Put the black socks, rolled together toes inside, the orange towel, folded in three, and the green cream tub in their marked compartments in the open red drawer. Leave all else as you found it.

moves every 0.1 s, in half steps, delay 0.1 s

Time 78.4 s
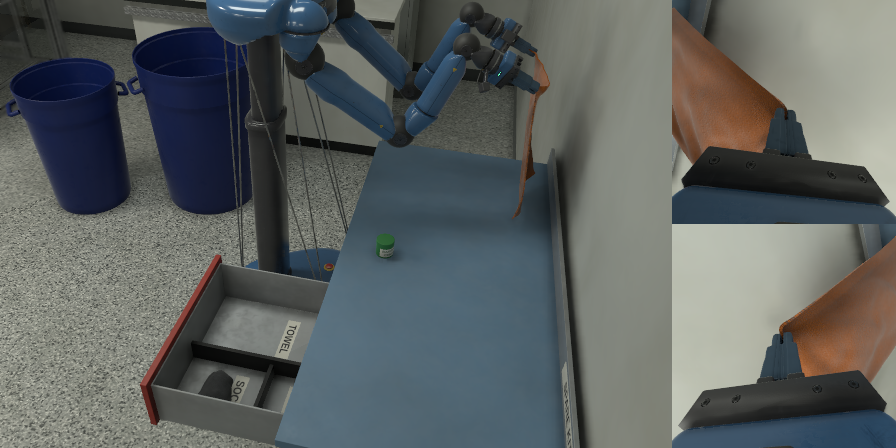C539 R640693645588542479469585542003e547736659 L654693707588543480547415525003e565736736

R498500500
hold
hold
hold
hold
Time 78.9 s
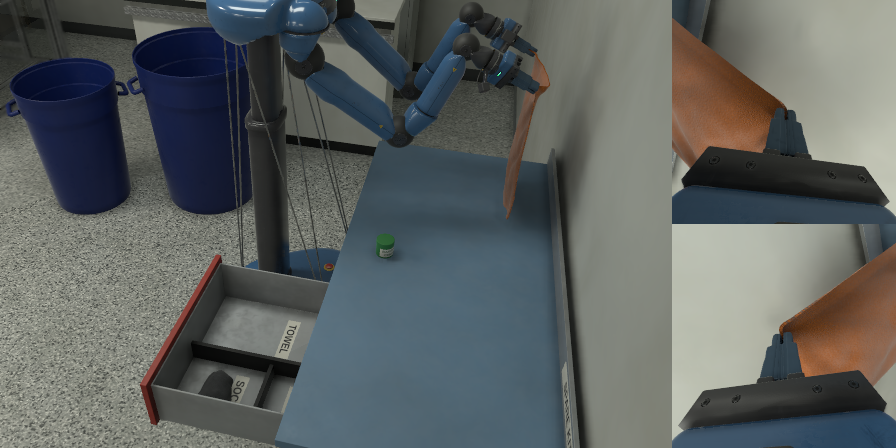C539 R640693645588542480469585542003e547737658 L654693707588543479547415524003e565736736

hold
L498498500
hold
hold
hold
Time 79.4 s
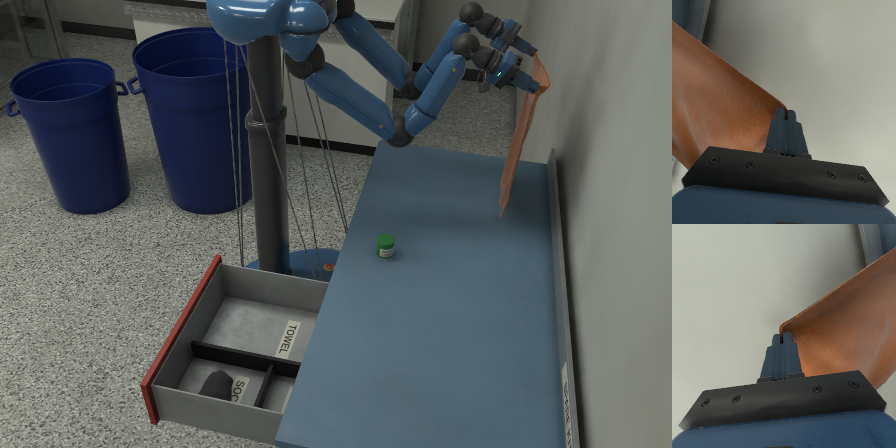C539 R640693645588543480469585542003e547737658 L654693707588543479547415524003e565736736

hold
hold
hold
hold
hold
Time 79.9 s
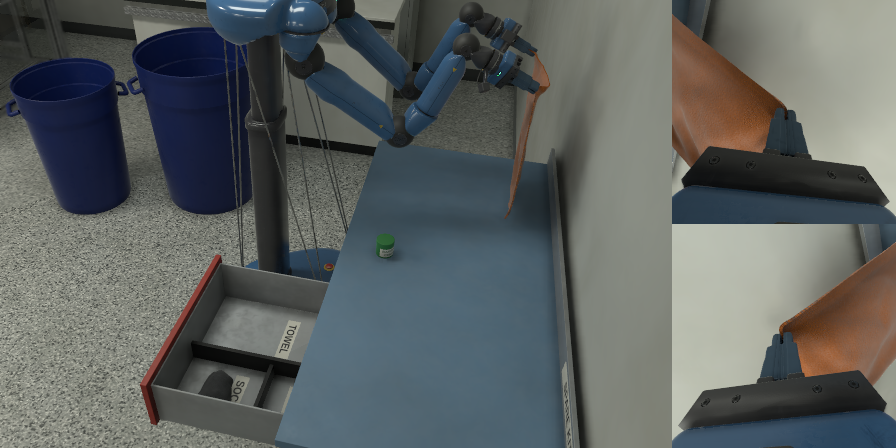C539 R640693645588543480469585542003e547737658 L654692707588543479547415524003e565736736

hold
hold
hold
hold
hold
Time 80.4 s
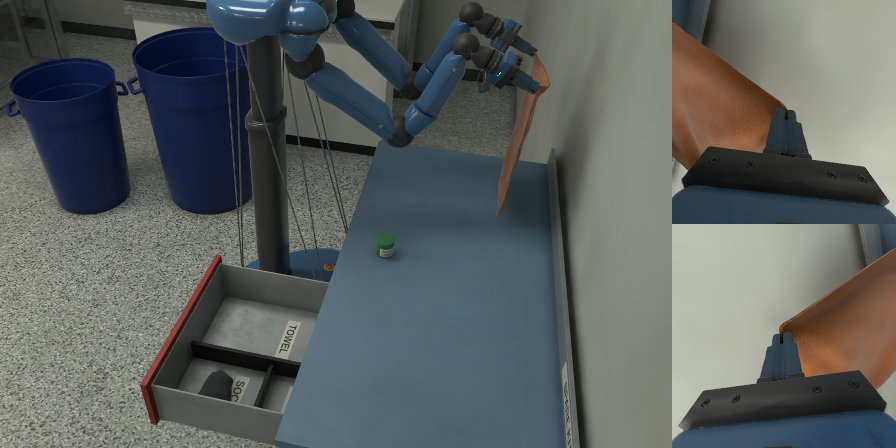C539 R640693645588543480469585542003e547737658 L654692707588543479547415524003e565736736

hold
hold
hold
hold
hold
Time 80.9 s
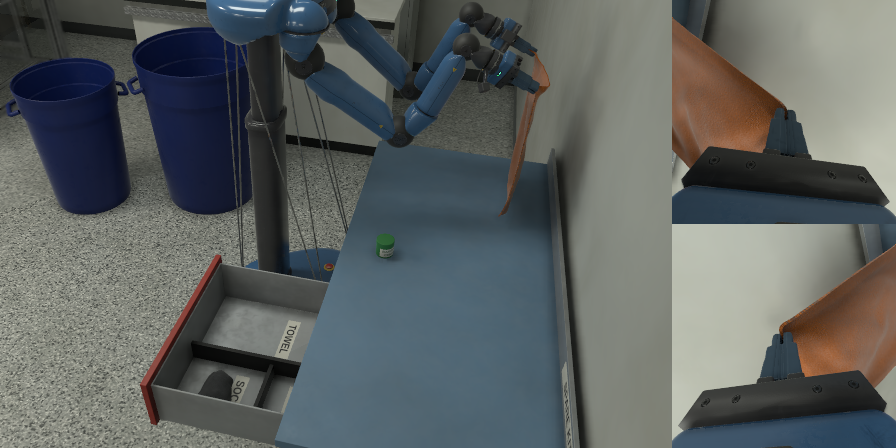C539 R640693645588543480469585542003e547737658 L654692707588543479547415524003e565736736

hold
hold
hold
hold
hold
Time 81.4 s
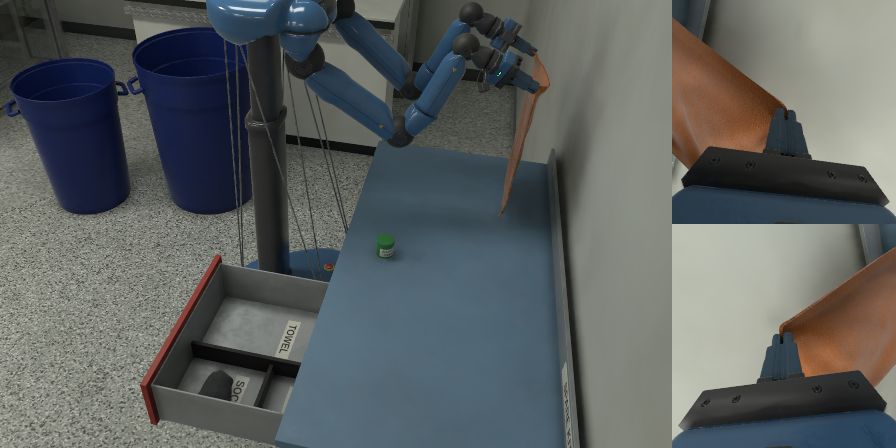C539 R640693645588543480469585542003e547737658 L654692707588543479547415524003e565736736

hold
hold
hold
hold
hold
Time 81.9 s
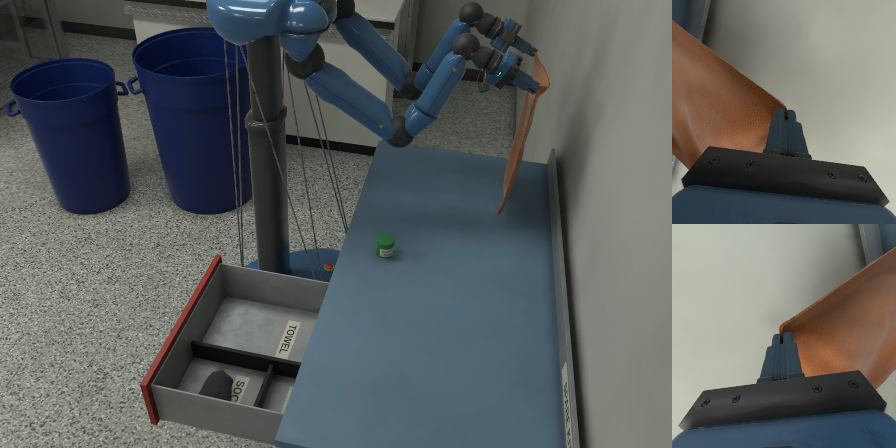C539 R640693645588543480469585542003e547737658 L654692707588543479547415524003e565736736

hold
hold
hold
hold
hold
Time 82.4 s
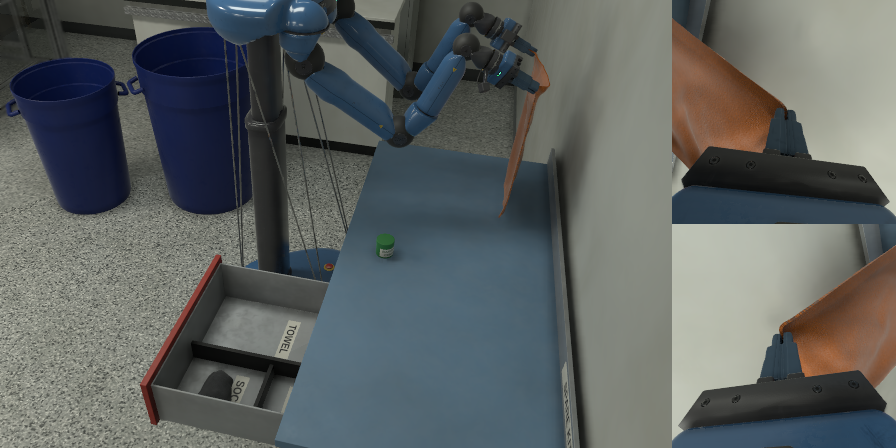C539 R640693645588543480469585542003e547737658 L654692707588543479547415524003e565736736

hold
hold
hold
hold
R469520508503500508500 L467520508501500508500
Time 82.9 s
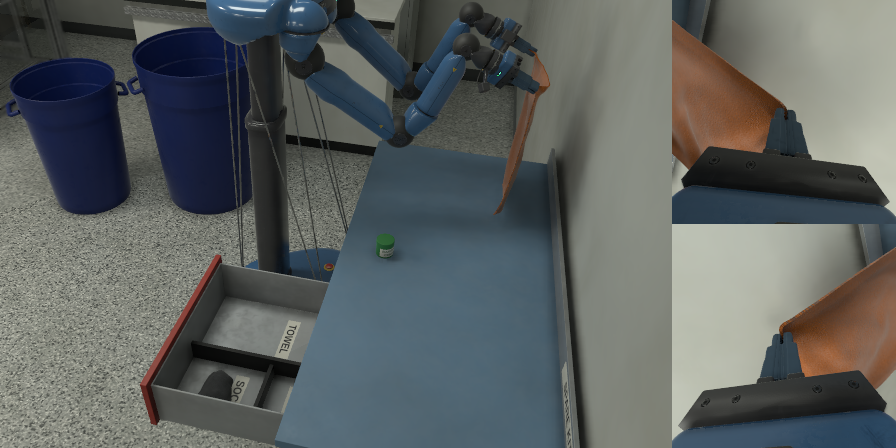C539 R640693645588543480469585542003e547737658 L654692707588543479547415524003e565736736

R435540513504500518500 L435540515504500518500
R419542517504500522500 L419542517504500522500
R418538519504500522500 L417538517504500522500
R422544519506500515500 L419544517502500516500
R426552518505500509500 L425552516501500510500
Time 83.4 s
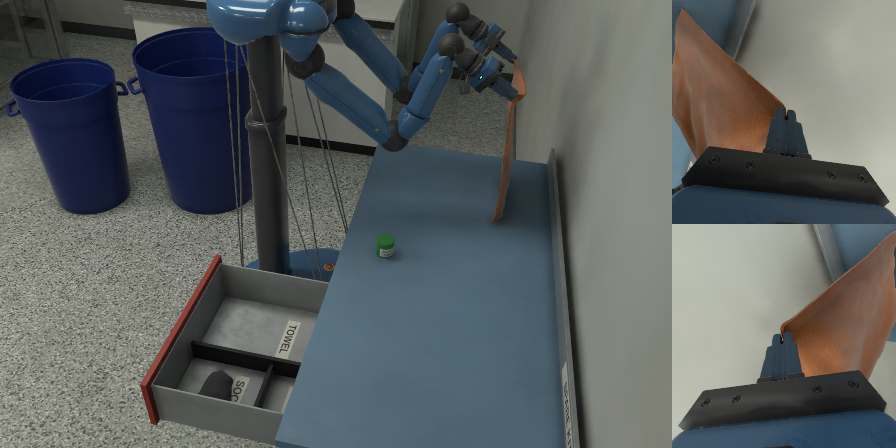C539 R624701649581555481457578545003e543742660 L638701711581555481558422522003e561742737

R429560516505500508500 L429560516499500508500
R431566516505500506500 L431566516499500508500
R431572516505500508500 L431572514499502510500
R431576516505498511500 L431574514499502512500
R433578515506498513500 L433576515500500514500
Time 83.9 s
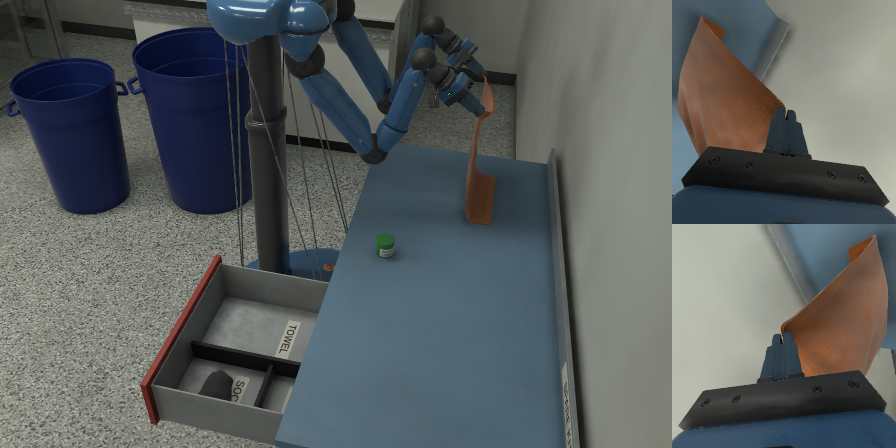C539 R604719653578561484452573548003e527756662 L619718716576562480565427522003e546756742

R435578515506498513500 L435578515500500514500
R435576515508498515500 L435578513502502514500
R433576513508500515500 L435578513502502516500
R433578513506500517500 L433578515502502518500
R435580515504498520500 L433578515502502520500
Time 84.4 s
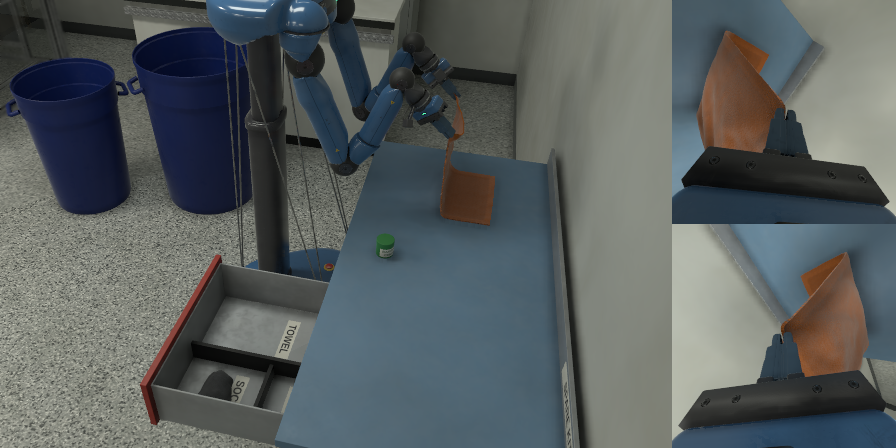C539 R586740658569571489443564552003e504767662 L600740720567571480574436521003e525767752

R435580515504498522500 L435580515504502522500
R433580515505498524500 L435580515507500523500
R433580515505498526500 L433580513507500525500
R435580515507500525500 L433580513505502526500
R435580515507500525500 L433580515505502526500
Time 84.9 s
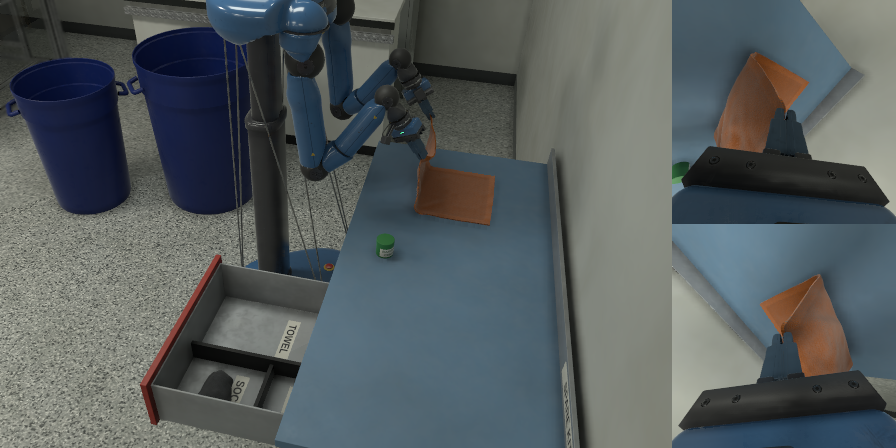C539 R567763662553584493430548553003e481771661 L582763724551584483586452518003e505771763

R437574513505498524500 L439574515507502523500
R461544508502498514500 L463544508504500516500
R488514501501500506500 L488514503501500506500
L500502500
hold
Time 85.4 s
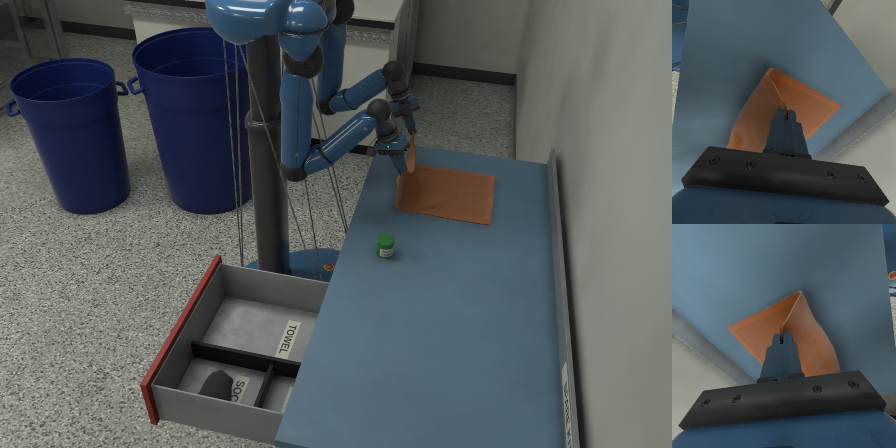C539 R555778665539592497424534555003e468771660 L569778727536592485593466515003e493771770

hold
hold
hold
hold
hold
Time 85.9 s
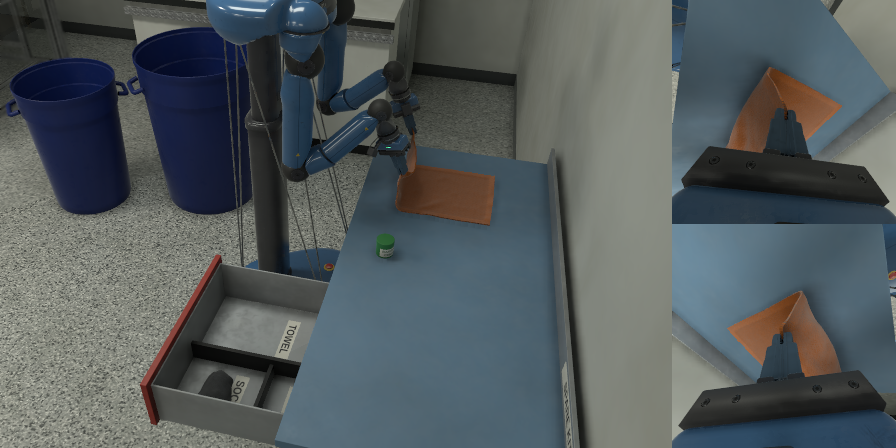C539 R555778665539592497424534555003e468771660 L569778727536592485593466515003e494771770

hold
hold
hold
hold
hold
R529528493503500510500 L534530494503502510500
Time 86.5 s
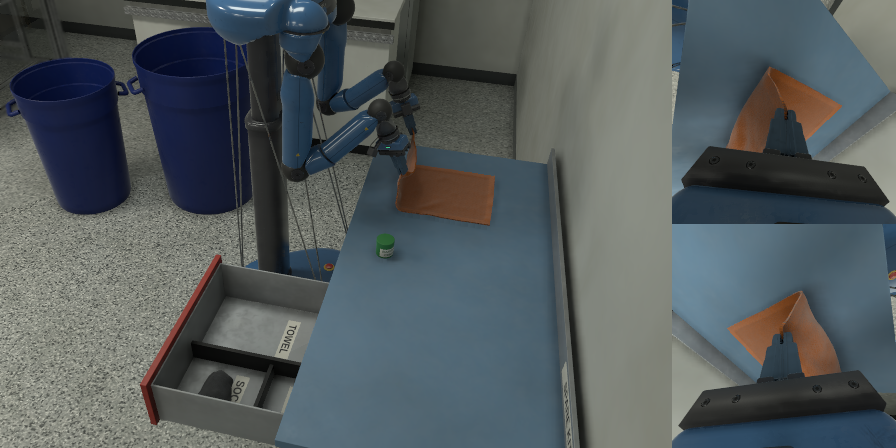C539 R555778665539592497424534555003e468771660 L569778727536592485593466515003e494771770

R559558485504502520500 L567560489508502519500
R572570482505504526500 L579568485509500523500
R574570482505508528500 L577568483507496525500
R570568482505510528500 L573568484507492527500
R565564485505510528500 L567564485509490529500
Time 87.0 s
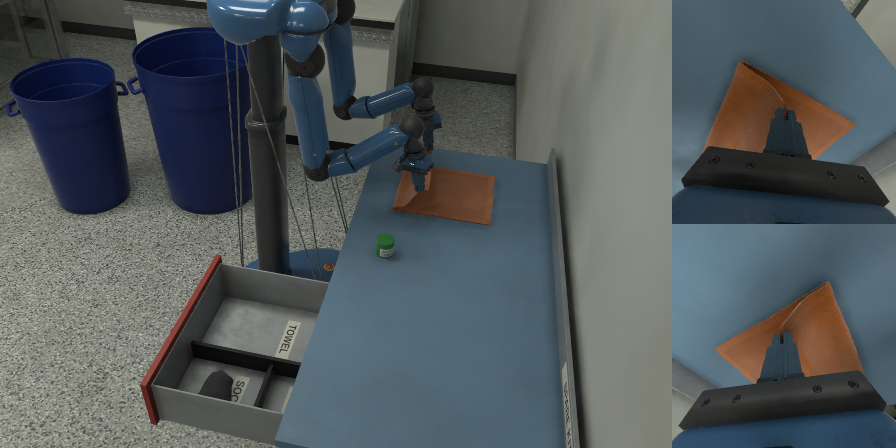C539 R572794660518598500421515559003e486771661 L587794723517598492598484515003e509771761

R557558488505510530500 L557558486509490529500
R549552489505512530500 L549552487509488529500
R543548489503512530500 L545548489511486531500
R537542492503512528511 L537542492511488529511
R524522495502508518500 L524524495506494517500
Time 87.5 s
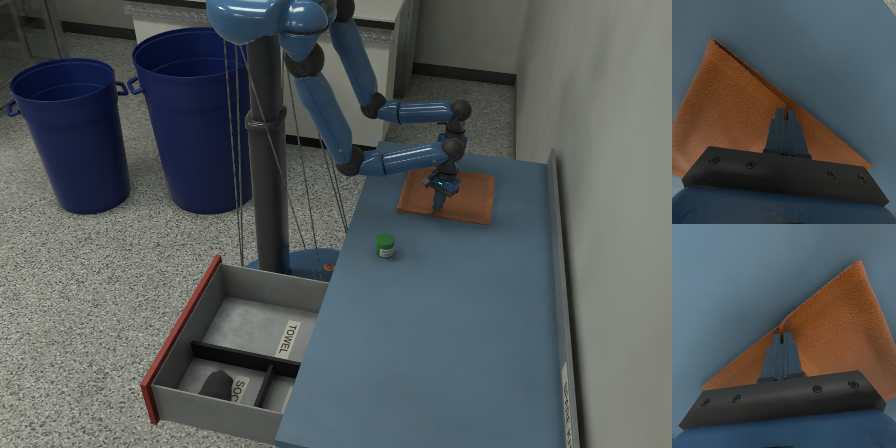C539 R586810657490599504427490568003e511764659 L602810720487599502596512526003e534763751

R510504497501502506525 L510504497501498506525
R504498498500500502500 L504496498
R508492497500500500529 L508492497502498500534
R531472492497508494500 L531472492501492492500
R557456486495514489510 L559456485496486484511
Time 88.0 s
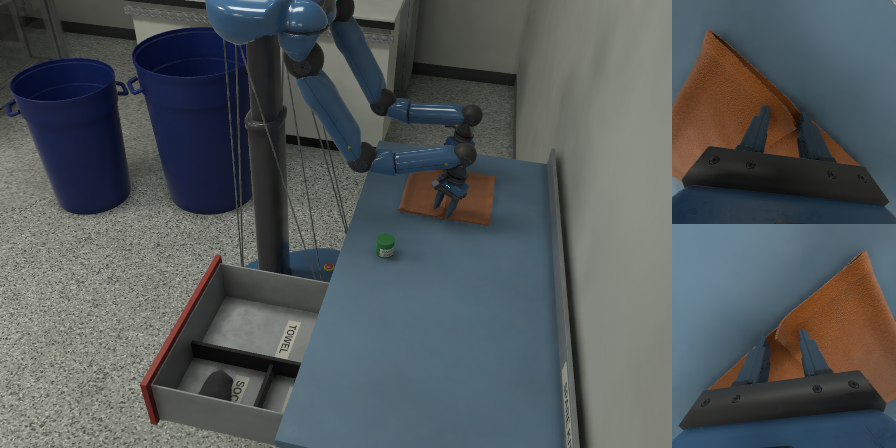C539 R590810656484599505430485570046e520760658 L606810719483598504594516529046e543759747

R578462481498520484500 L577464483492482483500
R588480478504522481500 L589478482486478483500
R594494476508522481500 L594492479482476486500
R598502473510524483500 L598502477479476488503
R600506473512524483500 L600506479479476488500
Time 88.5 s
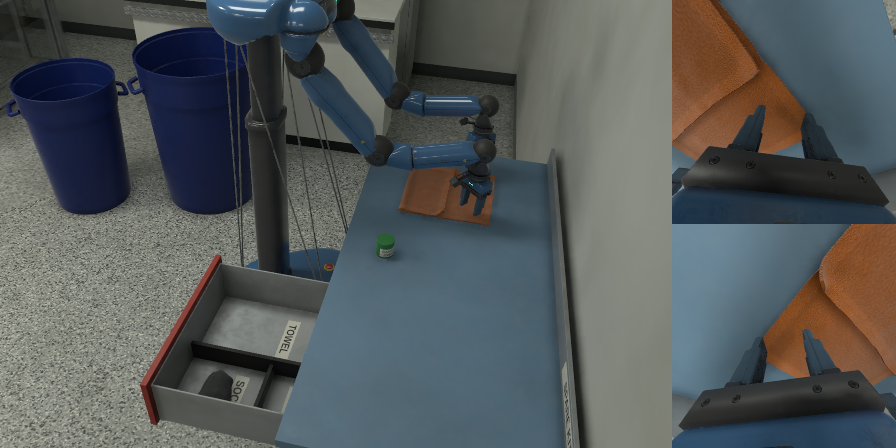C539 R614804650501600509444493582052e532751654 L629804713497600491588507546054e554751746

R592506474512522483503 L595506481481476488500
R557502484507514487500 L557502490487484491500
L518500496
R498500502500502498500
hold
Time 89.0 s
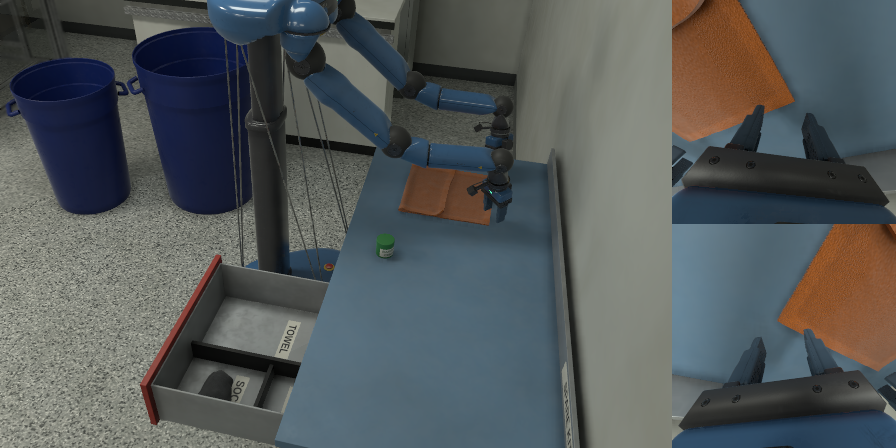C539 R630805645512598514455493589055e544740649 L646805710506598479581508557054e566740745

hold
hold
hold
hold
hold
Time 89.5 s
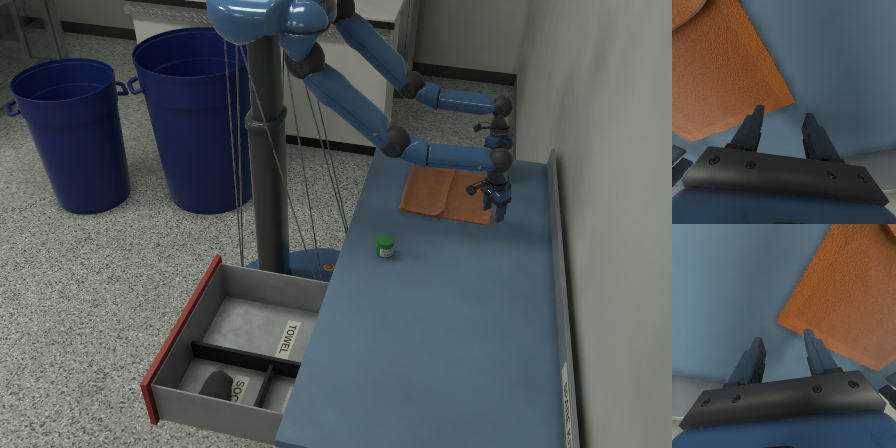C539 R629805645512598514455493589055e543740650 L645805710506598479582507557054e565740745

L500498500
hold
hold
hold
R492520501496498504500 L500522500500504498500
R484540500493498507494 L500540500502506498495
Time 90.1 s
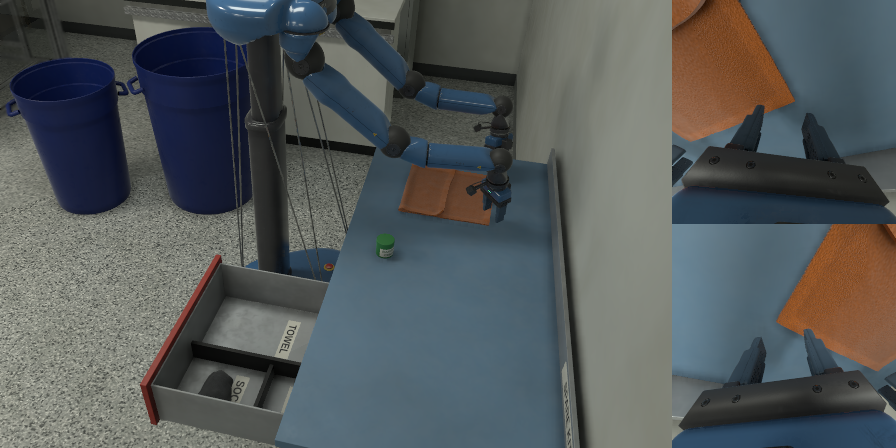C539 R629805645512598514455493589055e543740650 L645805710506598479582507557054e566740745

R484542500493500507500 L500540498502504498500
R488534501494500505483 L500530498502502498483
R494520503498500502500 L498520498500502498500
R496510504500500502487 L496510496498502500481
R495508507502500502500 L492508497498500502500
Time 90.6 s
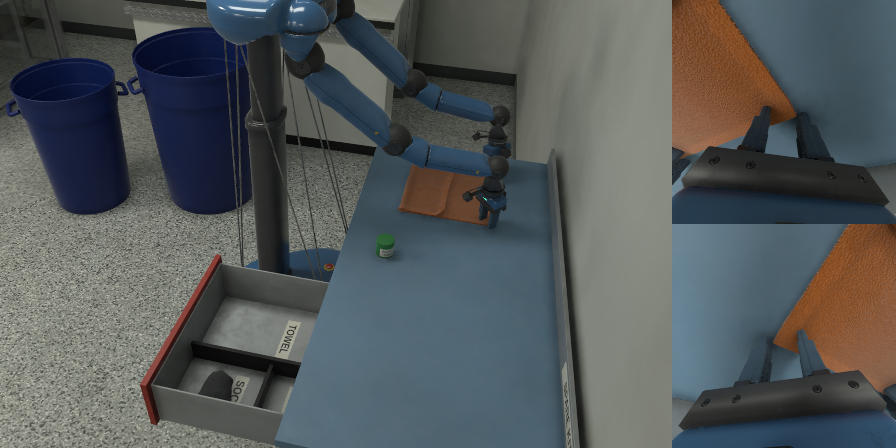C539 R626814645507599510455495589038e544739651 L645814709507598479584505554037e567738745

R495508507504500502490 L492508497498500504490
R495508509504500504490 L489508495499500506490
R495508509506500503491 L491508495497500506492
R493508513511500505492 L489508493495500511492
R493508509509500505495 L489508495495500509500
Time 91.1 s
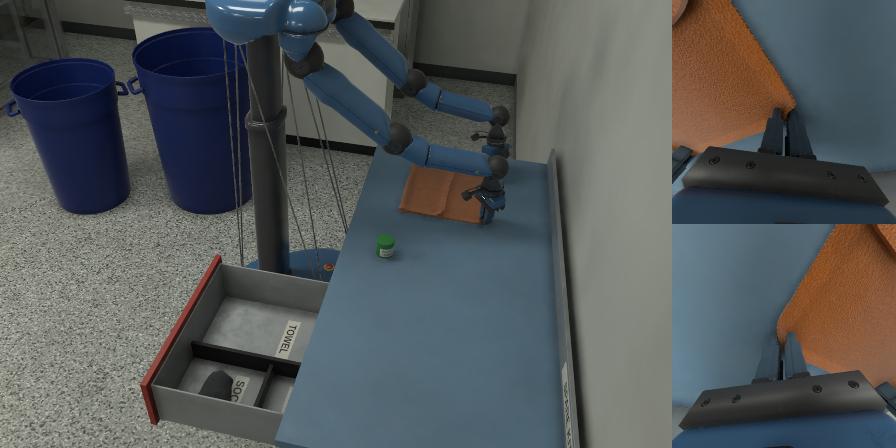C539 R625814648505599514455490589007e545739651 L643813707503597477584510554008e567738744

R493508511496500498500 L489508495504500496495
R493506511481500490500 L489506495512500483500
R493506509475500489500 L489506495516500478500
R494506505477500489500 L492506497516500478500
R498506502479500488500 L496508498514500480500
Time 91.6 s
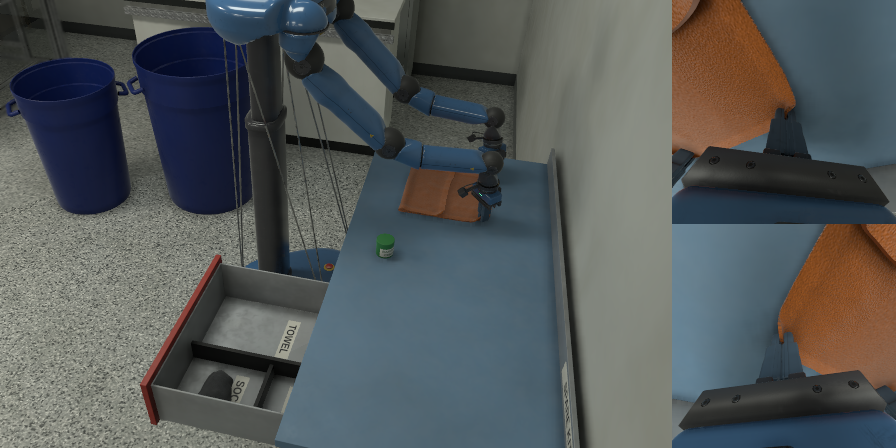C539 R623814650509599506455499589004e539745655 L641813706511598482584501554003e560745744

R498506502481500492500 L498508498512500483500
R498508500489500495500
R500508500496500498500 L498508500502500498500
hold
hold
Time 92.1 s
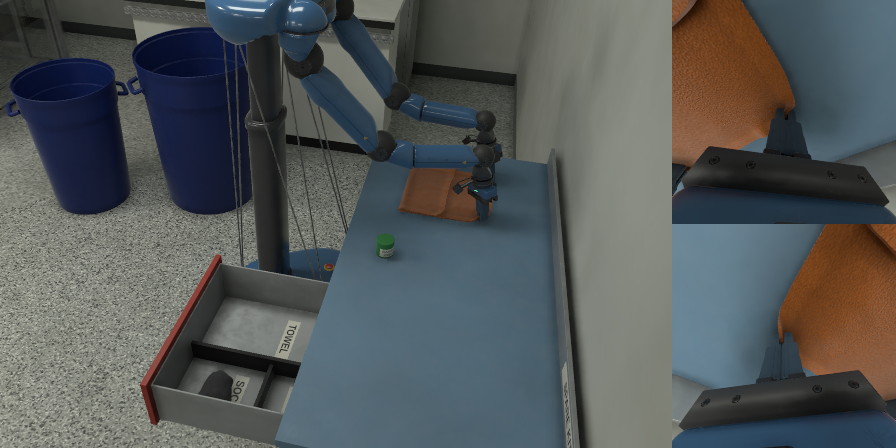C539 R623813651516598493455514588004e535750658 L640813706523597489583486554003e554750743

R484480504495484492500 L478482504505514493500
R467452510490468485500 L457454511511528487500
R451434513490464481500 L443434512512534485500
R441424517488462483500 L433426515513536487500
R434430519489464489500 L426430518511534489500
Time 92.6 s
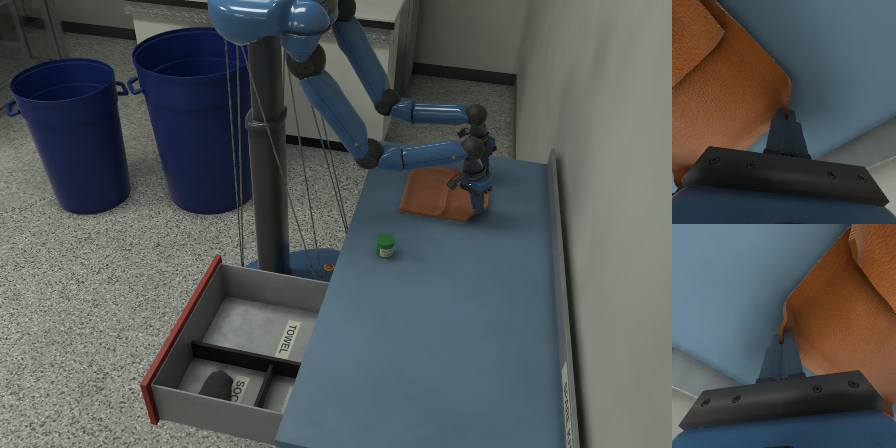C539 R617805653526596491441523578004e522759660 L633805707529595491590476538003e543758746

R428440520489468495500 L422440519511530493500
R422452521490470499500 L420452521511530495500
R420462521490472503500 L420464521510528497500
R416478521490472503500 L416480521510528497500
R414498522490472501500 L414498524512528497500
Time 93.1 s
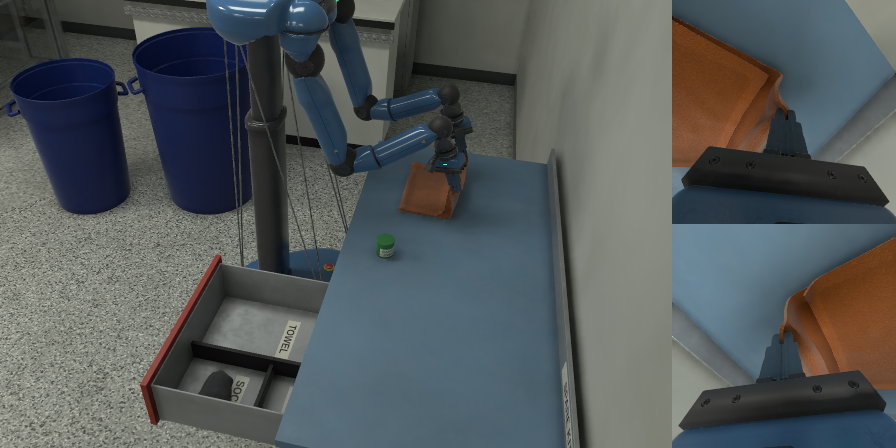C539 R597790658534594491423533554004e504767661 L612790713534594491594467508003e527766752

R414518522488472501500 L414518524511528495500
R416534521488472499500 L416536521509528495500
R424544521488472497500 L424544521509526493500
R434546517488474497500 L434546517509526491500
R445546514488474497500 L443546514509526491500
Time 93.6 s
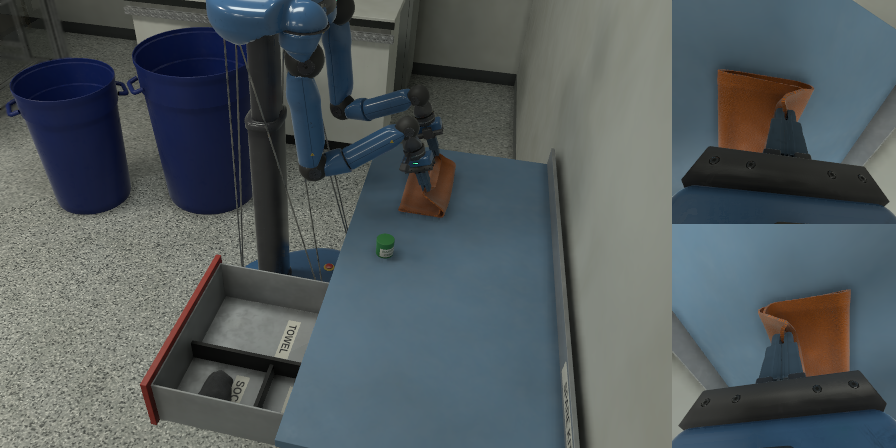C539 R574795665537592490412538528004e479771661 L589796719537593490590462480003e504771763

R455546511487474493500 L455546513509524489500
R461546508487476493500 L461546510509524487500
R463546510487476493511 L463546510509524487512
R471532507489482493500 L471532507505518491500
R482512504496492496526 L482512504502508496527
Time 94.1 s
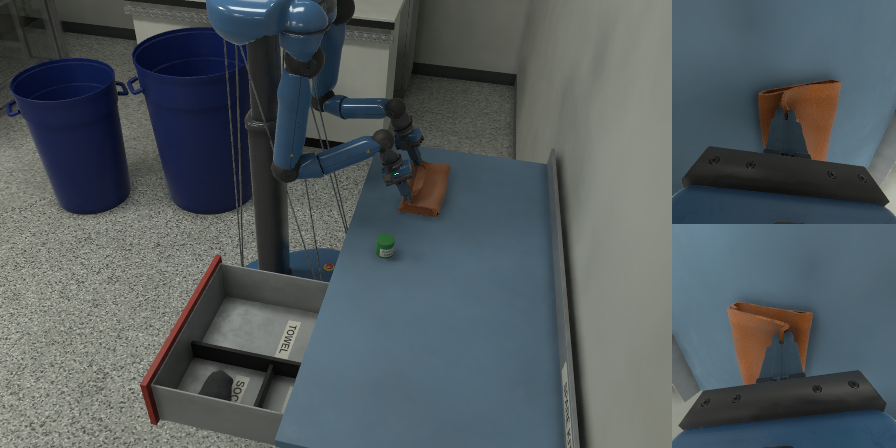C539 R561808668544589488410544501004e459770657 L576809723544589489578456456003e486770775

R490500503 L490500503
R494498503500500502540 L492496503500500500525
R482480504505508509529 L484478504499492510500
R467450508514520521515 L467452510499480526508
R472448505519532522500 L475450509495468529500
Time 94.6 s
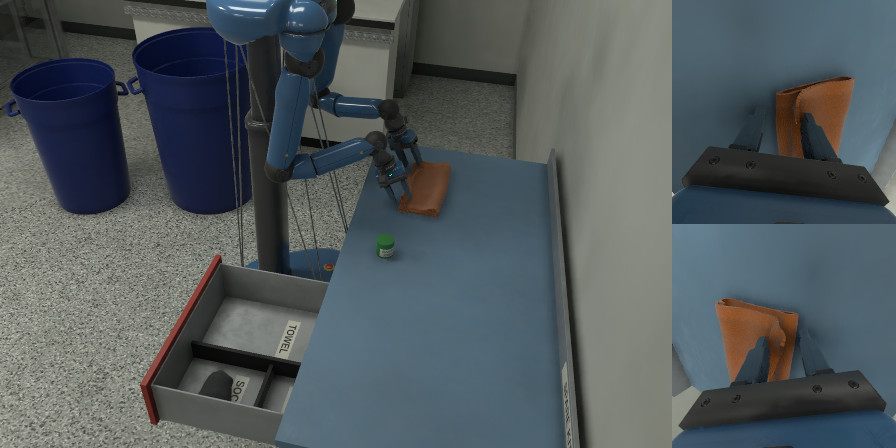C539 R557808669543590488410543500050e456769655 L572808724543590488578457455051e483769778

R495472494520544514500 L499470506490456521500
R515488488519552506500 L519488504488448515500
R523494487517554504500 L524496501487446511500
R523496487517552504503 L524496501487448511500
R521496488517552504500 L524494501487448511503
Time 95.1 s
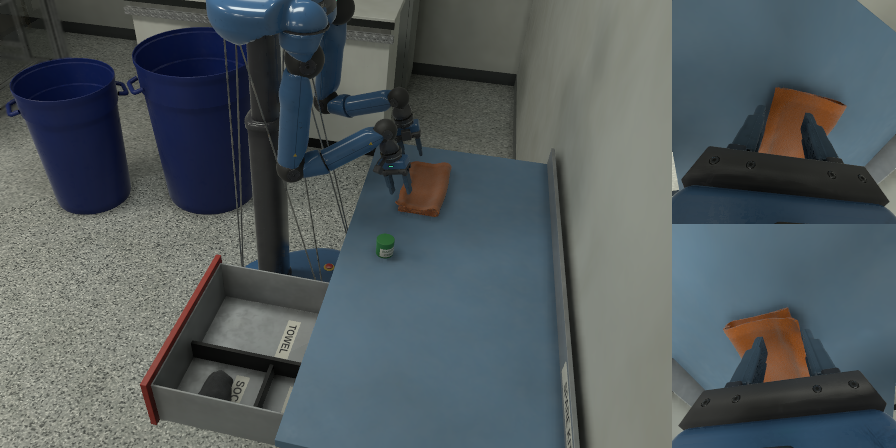C539 R556800668528596491415529544051e466771659 L572801725529596494596471496052e492771771

R519496488517554504500 L524494501487446509500
R521494488517554504500 L524496499487446509500
R523494487516552502500 L524496499489448511500
R521496490516552502500 L526494499489448511500
R521496490517554504503 L526496499487446511500
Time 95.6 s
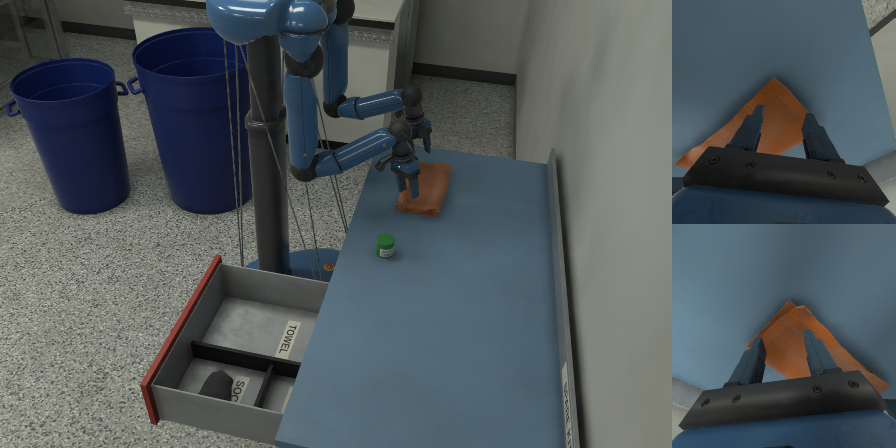C539 R562799664521598494448516584054e476771661 L578799726521598495587483547055e501771765

R521496490517554504500 L524496499487446509503
R523494487516552502500 L524494501487448509500
R523494487516552502504 L524494499487448509500
R521494490517554504500 L524494499487446509500
R521496490517554504500 L524496499487446511500
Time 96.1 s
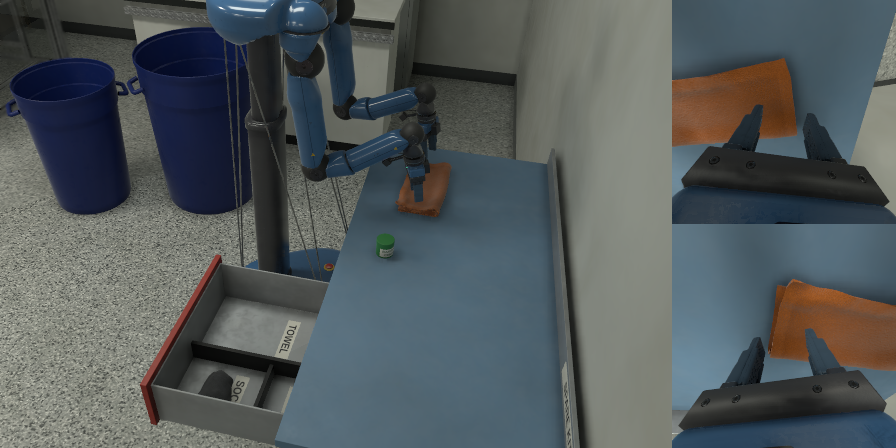C539 R568798661516599501497500600058e485771661 L586798725514599492553499585058e510771761

R517496492512538503500 L518496500491462509500
R508498497504516502500 L508498499496484502500
R500498500
hold
L498498500
